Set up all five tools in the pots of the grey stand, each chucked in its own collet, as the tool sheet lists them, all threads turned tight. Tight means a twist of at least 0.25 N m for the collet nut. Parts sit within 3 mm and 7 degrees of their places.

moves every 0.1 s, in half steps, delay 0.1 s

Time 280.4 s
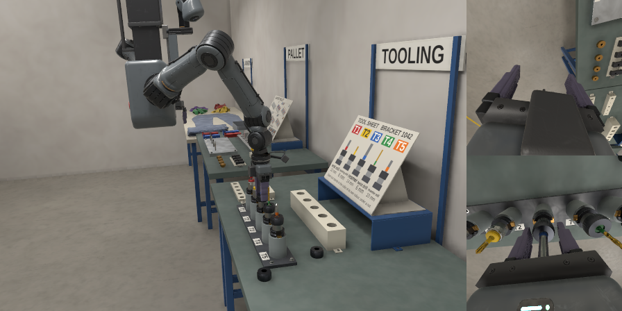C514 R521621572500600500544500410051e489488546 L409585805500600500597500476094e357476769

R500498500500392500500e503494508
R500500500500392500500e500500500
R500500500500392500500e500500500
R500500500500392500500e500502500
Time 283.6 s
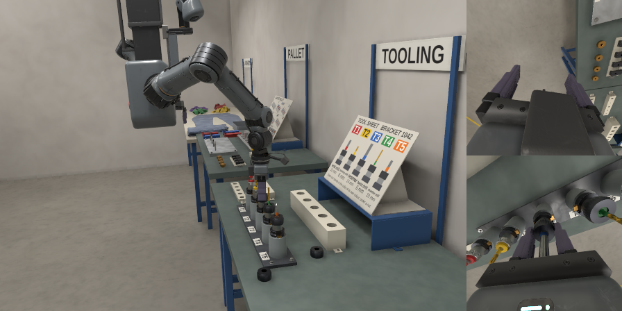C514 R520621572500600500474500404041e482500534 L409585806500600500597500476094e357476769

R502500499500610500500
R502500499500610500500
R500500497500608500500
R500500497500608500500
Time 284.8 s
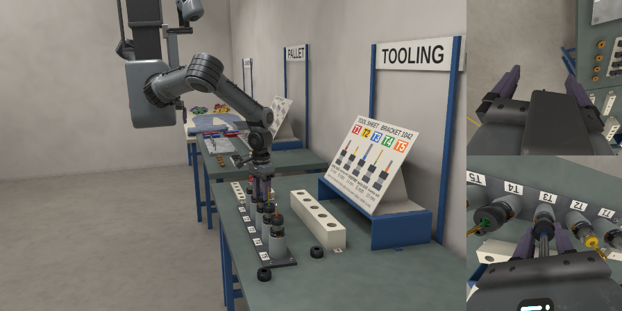C514 R521621572500600500463500593041e479506530 L409585806500600500597500476094e357476769

R499500498500608500500
R499500498500602500511
R499500498500570500500
R499500498500536500500
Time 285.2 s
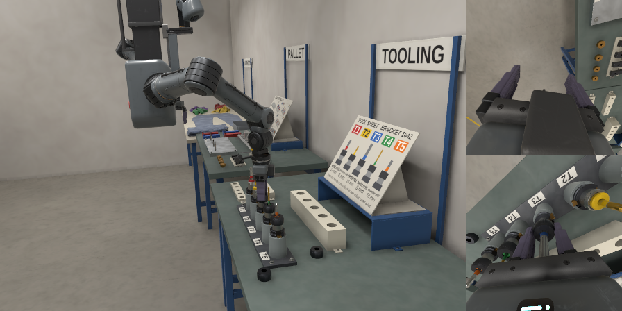C514 R521621572500600500532500595041e478508529 L409585806500600500597500476094e357476769

R499500498500514500500
hold
hold
hold
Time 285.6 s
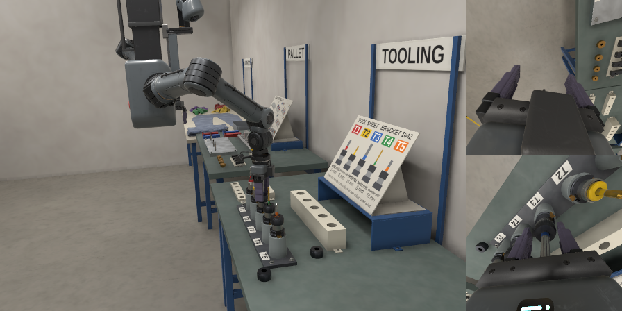C514 R520621572500600500538500592052e478509529 L409585805500600500597500476094e357476769

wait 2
R500500500500460500500
R501500502500418500500
R501500502500406500500e516470518
R500500500498404501500
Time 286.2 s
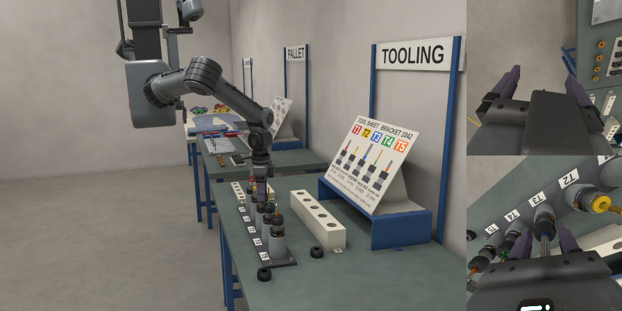C514 R521621572500600500509500600052e478507530 L409585805500600500597500476094e357476769

R500498500500404500500
R499500498500406500500
R499500498500406500500
R501500502500404500500
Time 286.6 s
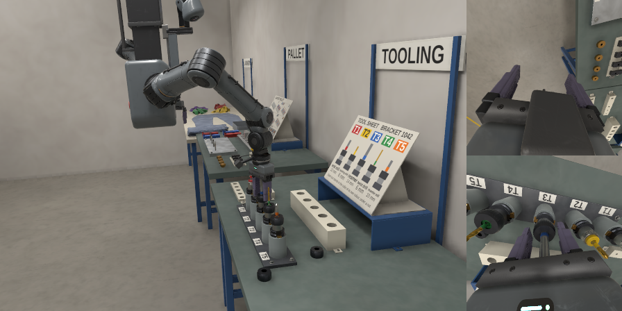C514 R520621572500600500433500574052e481501534 L409585805500600500597500476094e357476769

R501500502500404500500
R500500500500406500500
R499500498500406500500
R500500500500404500500
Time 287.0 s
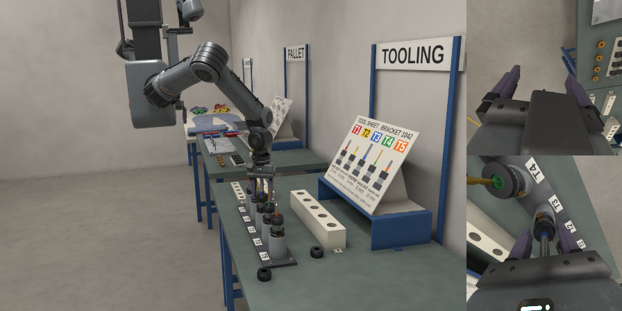C514 R520621572500600500401500511052e484497537 L409585805500600500597500476094e357476769

R500500500500404500500
R500500500500410500460
R500500500500438500460
R500498500500468500460
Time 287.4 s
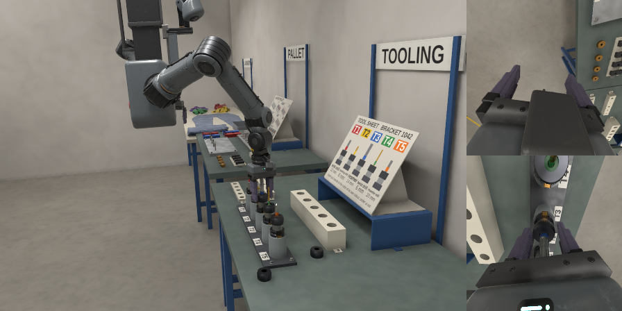C514 R520621572500600500413500451052e485494540 L409585805500600500597500476094e357476769

R500498500500488500500
R500500500
R500502500500500500460
hold
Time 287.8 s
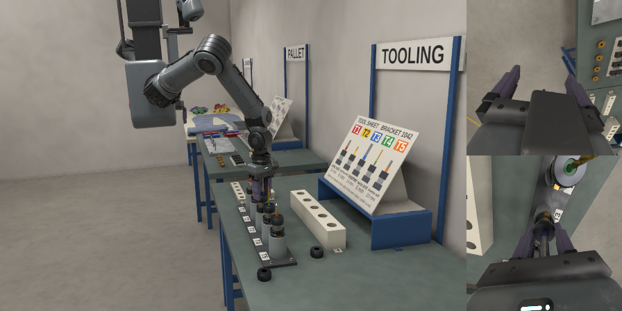C514 R521621572500600500421500438041e486493540 L409585805500600500597500476094e357476769

hold
hold
R499502498500538500500
R499502498500576500500
R500502500500588500500
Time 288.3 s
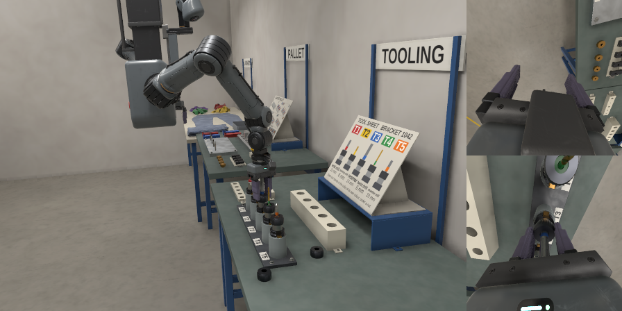C514 R521621572500600500407500462041e485495539 L409585806500600500597500476094e357476769

R500502500500588500500
R500502500500588500500
R500502500500588500500
R500502500500590500500
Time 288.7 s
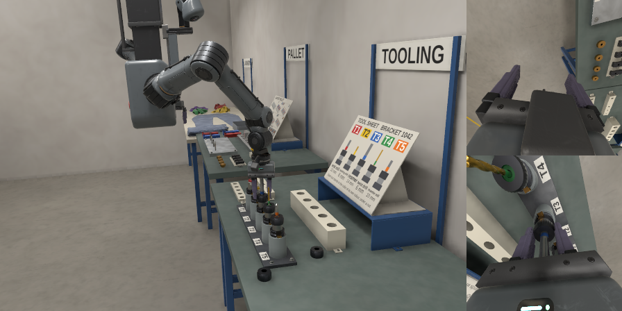C514 R520621572500600500404500528041e483499535 L409585805500600500597500476094e357476769

R500502500500590500500
R500502500500588500500
R500500500500586500500
R502502499500582500500
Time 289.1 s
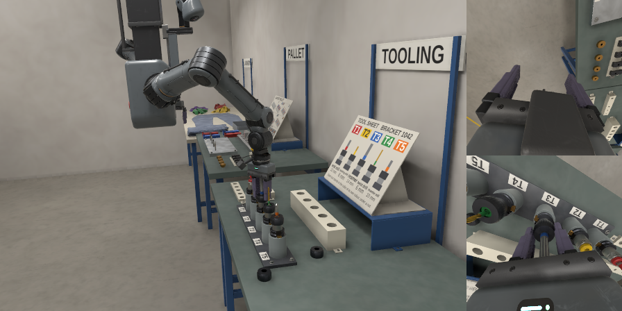C514 R520621572500600500442500581041e481502533 L409585805500600500597500476094e357476769

R502502499500578500500
R502500499499574498500
R502500499499570498500
R500500497500544500500
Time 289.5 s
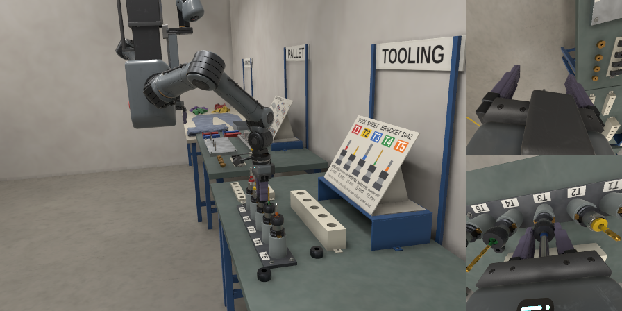C514 R521621572500600500494500600041e480505532 L409585806500600500597500476094e357476769

R499500498500516500500
hold
hold
R500500497500522500500
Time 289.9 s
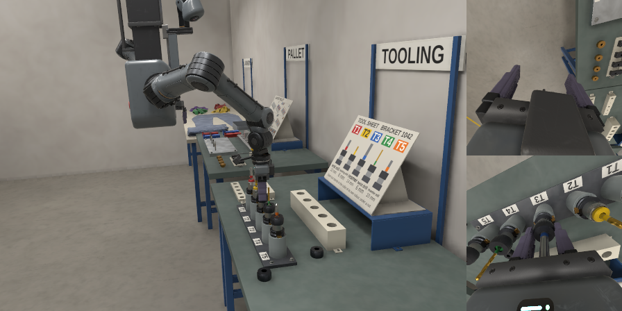C514 R520621572500600500501500600041e480505531 L409585806500600500597500476094e357476769

R500500497500540500500
R500500497500528500500
R502500499499512498500
hold
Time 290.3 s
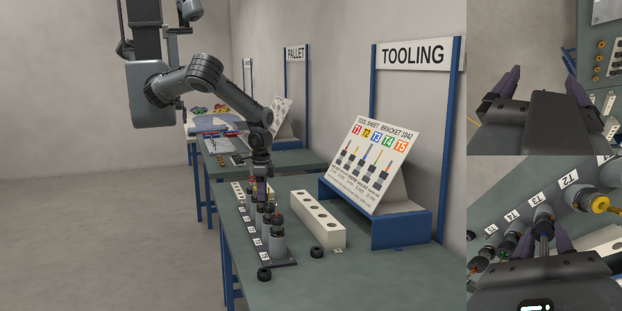C514 R520621572500600500519500598040e479506531 L409585806500600500597500476094e357476769

hold
R499500498500502500515
hold
hold
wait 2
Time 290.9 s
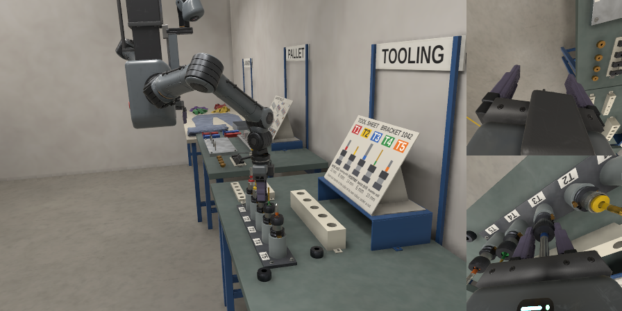C514 R520621572500600500520500598053e479506531 L409585805500600500597500476094e357476769

hold
R503500500
hold
hold
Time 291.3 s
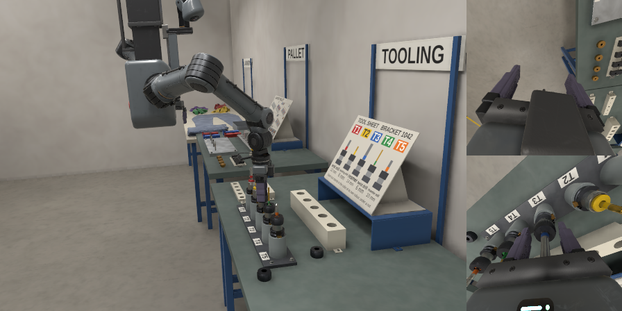C514 R521621572500600500520500598055e479506531 L409585805500600500597500476094e357476769

hold
R498474501500492500500
R498446501500482500500
R502424499500476500500
R500414500498474501500
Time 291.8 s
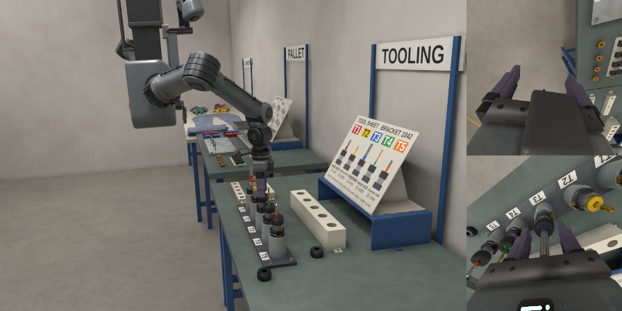C514 R520613572500600500511500599055e474503528 L409585805500600500597500476094e357476769

R499420498498472501500
R499436488500472500506
R497458462501472502500e464492484
R497478435500472503500e457492482
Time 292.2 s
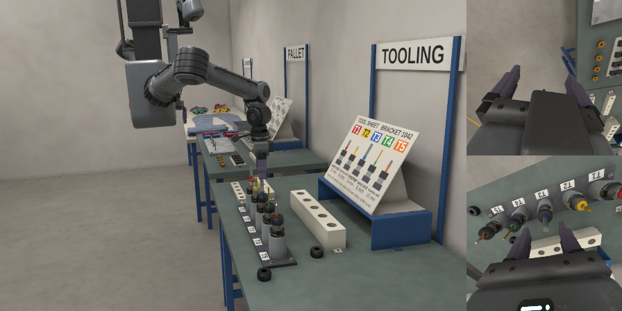C514 R520598571501600500493500600055e469500526 L409585806500600500597500476094e357476769

R495494412498472501500e451492481
R493508399500472500500e449496481
R492518394500472500500e453500483
R492524394498472501500e466496490
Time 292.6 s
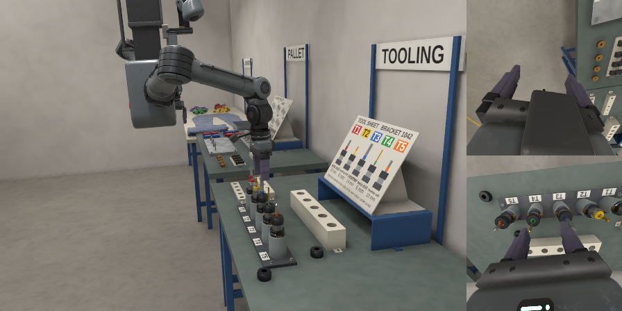C514 R519596553500600501471499596061e459499522 L409585805500600500597500476094e357475769

R492526394497472500500e479488498
R491528393497472500500e483494497
R492532394500472500500e489504495
R493538399500472500500
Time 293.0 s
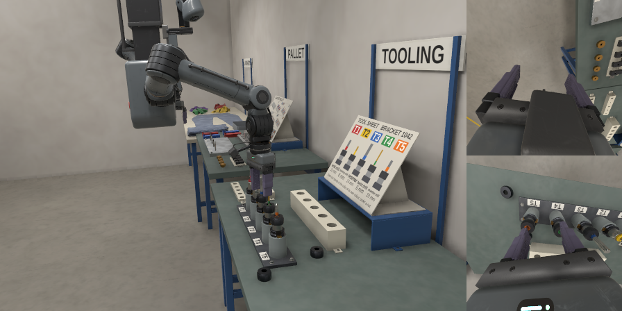C514 R518602529500600500451500587061e453498521 L409585805500600500597500476094e357476769

R493548406499472498500
R494560413499470498500
R497572421497470500500
R498580432498472501500
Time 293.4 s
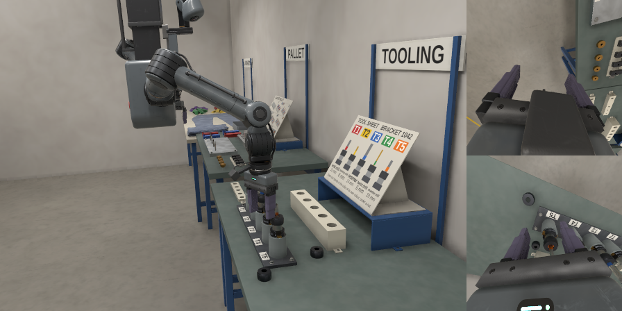C514 R516614506500600500431500572061e455507519 L409585805500600500597500476094e357476769

R499576454500478500500
R499568468499482498500e484610492
R500562476499482498500e479628498
R499564488500478500500e491610509
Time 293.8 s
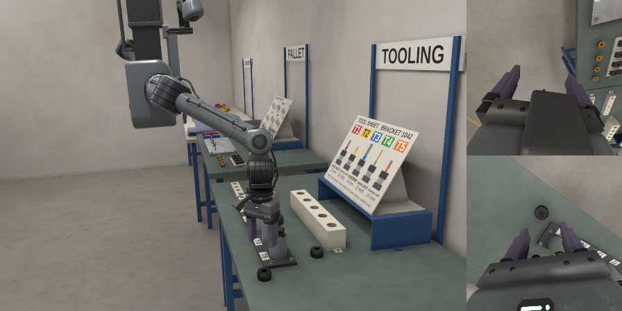C514 R516630496500600500420500560061e453531518 L409585805500600500597500476094e357476769

R498566494498476501500
R500552497498478501500
R502532499499482498500
R502516499499490498500
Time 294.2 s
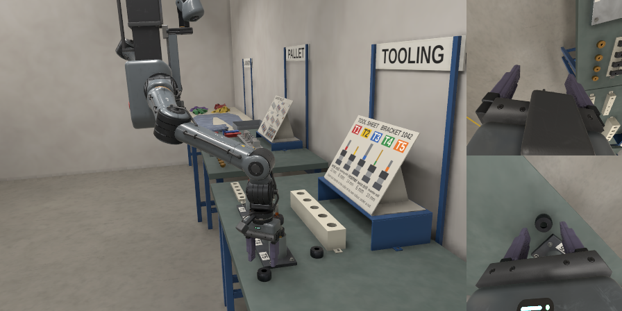C514 R515642494500600500411500546061e454543520 L409585806500600500597500476094e357476769

R500506500
hold
hold
hold
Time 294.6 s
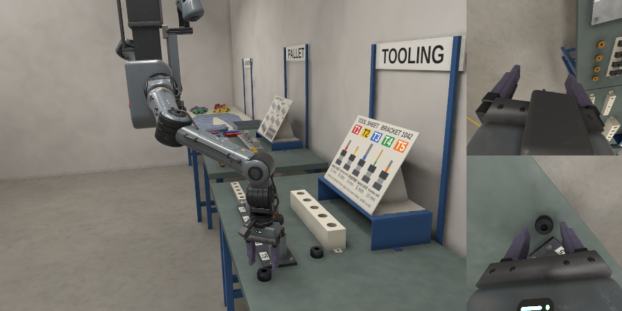C514 R515644494500600500410500543061e454543520 L409585806500600500597500476094e357476769

R501512502
R504524502
R502530503
R501530502
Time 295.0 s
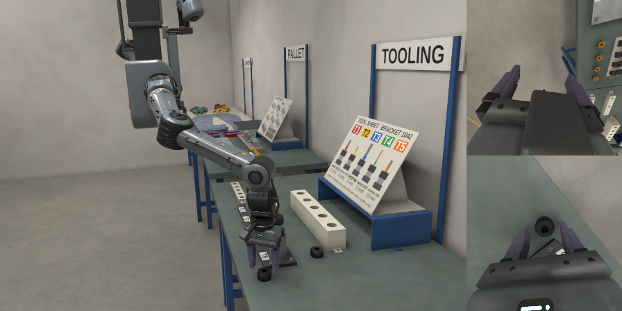C514 R516648495500600500410500543061e456547522 L409585806500600500597500476094e357476769

R502522499
R500512500
R500504500
hold
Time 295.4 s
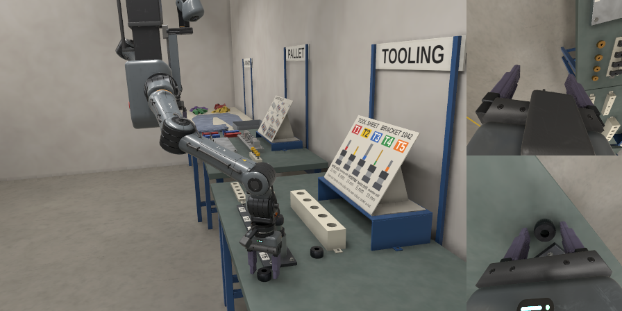C514 R516651495500600500410500543061e457549523 L409585805500600500597500476094e357476769

R500500500500500500460
R500502500500500500460
R500502500500500500460
hold
hold
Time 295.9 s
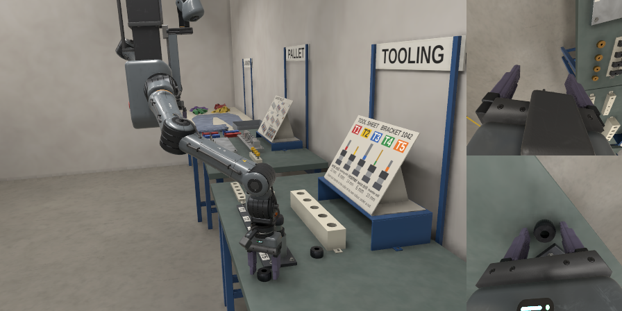C514 R516652494500600500410500543061e457550523 L409585805500600500597500476094e357476769

R500500500500500500460
R500500500500500500490
R500500500500500500490
R500500500500500500490
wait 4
R500476500500492500500
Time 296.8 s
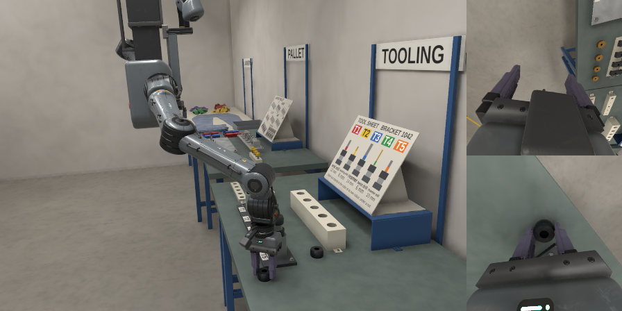C514 R516652495500600500410500543041e457550523 L409585805500600500597500476094e357476769

R506450501500482500500
R520424500500476500500
R535412504500472500500
R553416511500472500500
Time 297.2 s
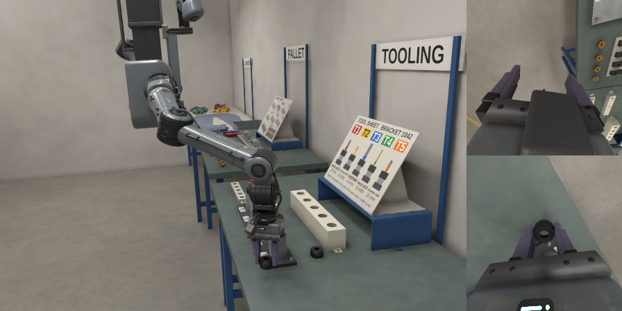C514 R519639495500600500405500530041e456543521 L409585805500600500597500476094e357476769

R565430517501474502500
R564450520501476502500
R560466521500480500500e556494523
R554472520500482500500e554474520
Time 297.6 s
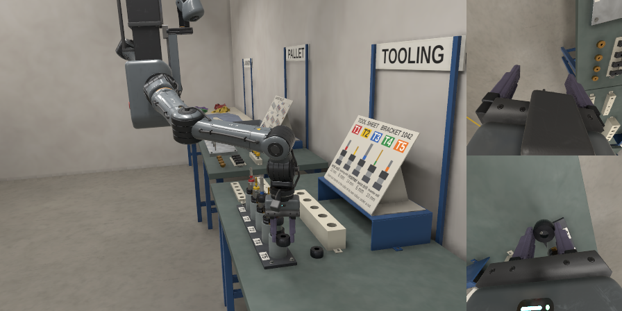C514 R533625499500600500400500509041e468542525 L409585806500600500597500476094e357476769

R556466526500482500500e553466521
R560460535500480500500e550462525
R560458545499476498500e551462522
R555454559500474500500e538458522
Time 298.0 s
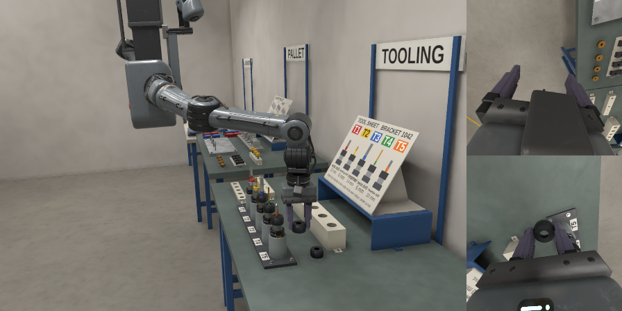C514 R545618505500600500400500495041e477536529 L409585805500600500597500476094e357476769

R547452572500472500500e531458515
R536452583498472501500e514458509
R520458592500472500500e504458499
R502466598501470502500e495466496
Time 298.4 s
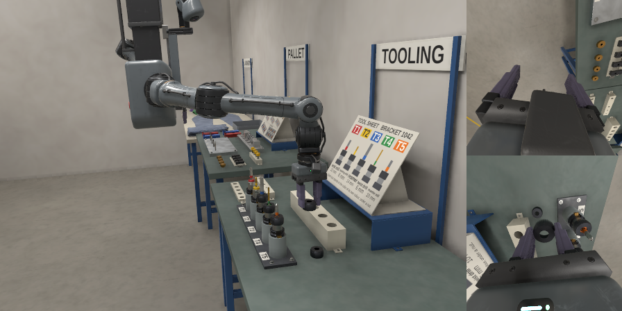C514 R554607525500600499404500471041e483525532 L409585805500600500597500476094e357476769

R491472600501470502500e495472494
R485476602500472500500e493480498
R480478601500472500500e496480498 Le501496502
R476484599501472502500e501476502
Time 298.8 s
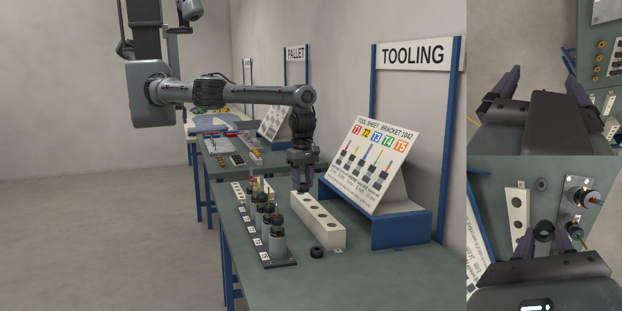C514 R552602544500600499412500453041e482520531 L409585806500600500597500476094e357475769

R473486599501472502500e504468505
R469486600501470502500e511466512
R466488599501470502500e511466512
R463492599502472499500e515470517
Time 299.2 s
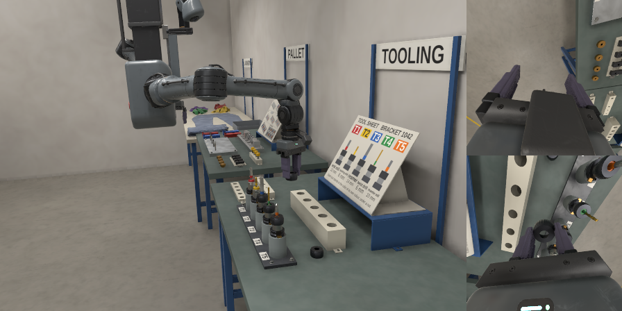C514 R545598566500600499424499435041e483514532 L409585805500600500597500476094e357476769

R458494595500472500500e516470518
R450494591501470502500e517474520
R441496582501470502500
R427502566501472502500
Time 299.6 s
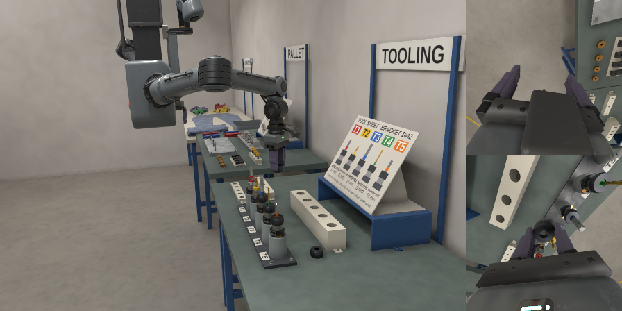C514 R535597587500600499441500419041e487507536 L409585806500600500597500476094e357476769

R421506548500472500500
R428514527500470500500
R447522512501472502500
R471524504501480502500
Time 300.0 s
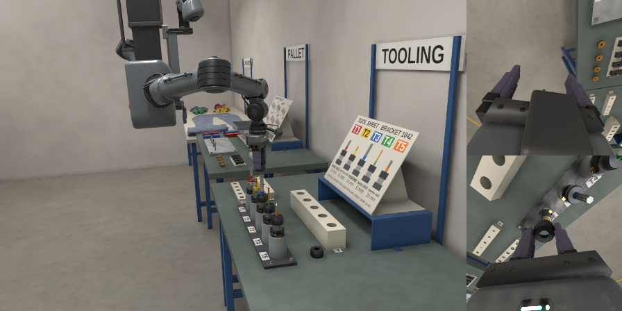C514 R518600596500600499462500407041e486509535 L409585805500600500597500476094e357476769

R488518501500486500500
R498510501
hold
R500500500
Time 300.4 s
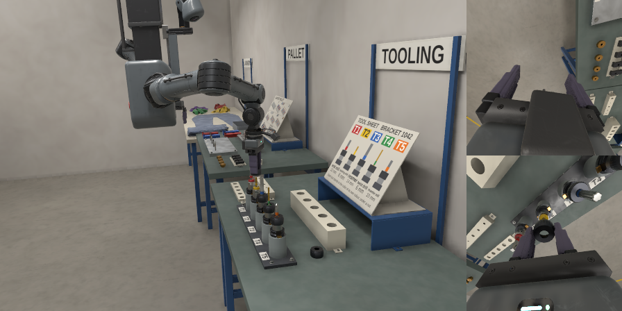C514 R517603597500600499468500405041e486510535 L409585805500600500597500476094e357476769

hold
hold
R502502499
R500516500
R498532501
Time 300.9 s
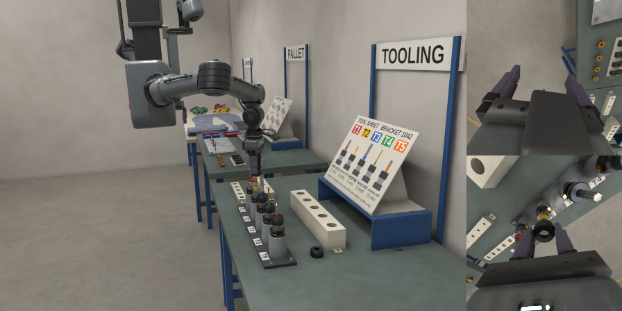C514 R517604596500600500468500405041e486510535 L409585805500600500597500476094e357476769

R498540501
R501542502e510512507
R502540499e509508506
R502536499
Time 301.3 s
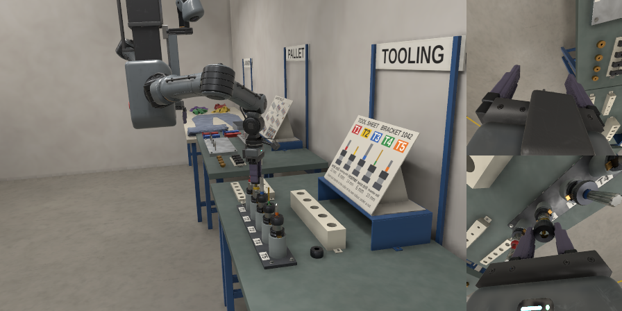C514 R516614597500600499468499405041e489514537 L409585805500600500597500476094e357475769

R500528500502500499500
R498522501
R500516500
R502514499
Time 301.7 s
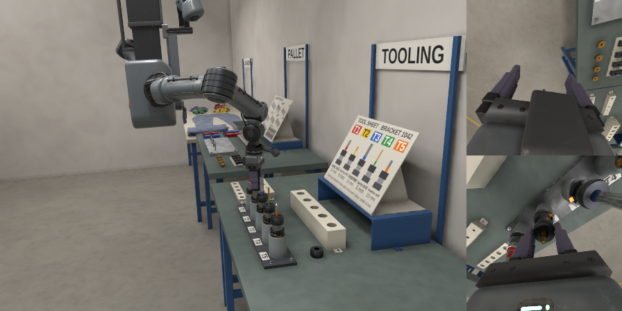C514 R516619597500600500468500405041e489515537 L409585805500600500597500476094e357475769

hold
hold
R502502499500546500500
R502502499500592500500e499506498
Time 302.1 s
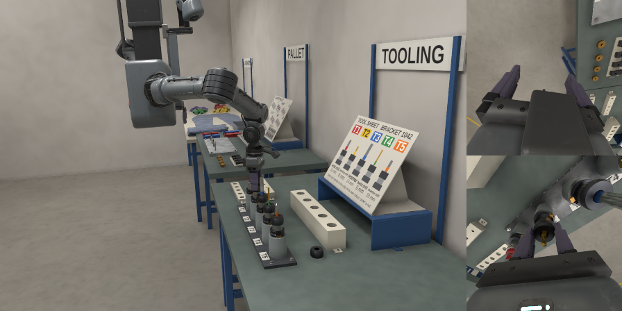C514 R516620597500600500455500411041e490517537 L409585806500600500597500476094e357475769

R499502498500606500500
R499502498500608500500
R500502500500608500500e500506500
R500502500500608500500
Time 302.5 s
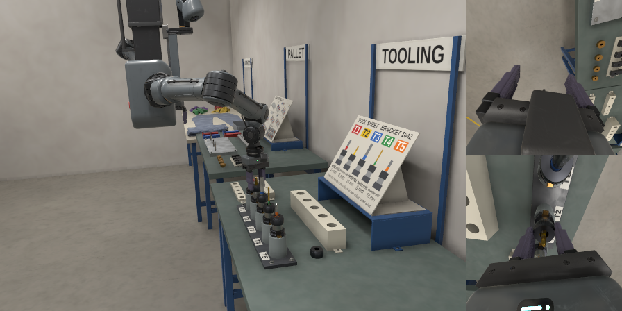C514 R517620597500600500408500462041e489518537 L409585805500600500597500476094e357476769

R500502500500608500500
R500502500500608500500e499506498
R500502500500608500500
R500502500500608500500
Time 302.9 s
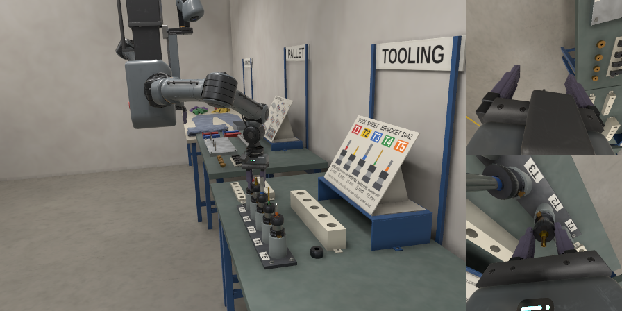C514 R517620597500600500414500551041e489520537 L409585805500600500597500476094e357475769

R500502500500608500500e496504495
R500502500502608499500
R500502500502608499500
R500502500500602500510e499504498 Le500502500
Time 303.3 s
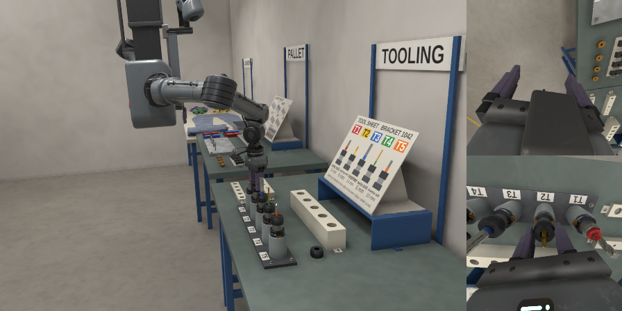C514 R517620597500600500469500595041e489521536 L409585805500600500597500476094e357475769

R500502500501570502500
R500502500500534500500
R500502500500514500500
hold
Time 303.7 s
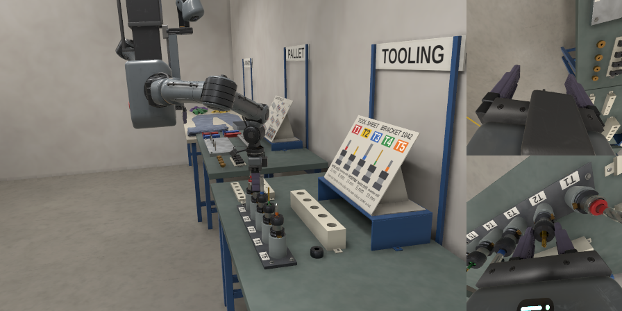C514 R517621597500600500514500599051e489522536 L409585806500600500597500476094e357476769

hold
hold
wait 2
R500500500500454500500
R500500500500410500500
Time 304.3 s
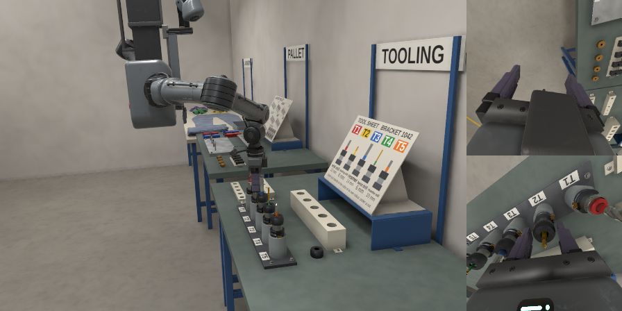C514 R517620597500600500514500599051e489522536 L409585805500600500597500476094e357476769

R500500500500396500500e502490499
R499500498500394500500
R500500500500394500500
R500500500500394500500e502492503
